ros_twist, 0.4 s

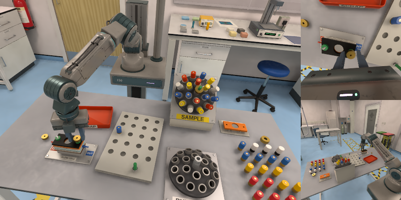R 711 -103 102, 0 0 -100, -26 97 0, 33. Camera 1119 184 653, -77 -4 -63, -9 99 5

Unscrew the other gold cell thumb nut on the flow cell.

twist: {linear: {x: 0.000, y: 0.000, z: 0.000}, angular: {x: 0.00, y: 0.00, z: -0.01}}
gripper: {position: 0.019}
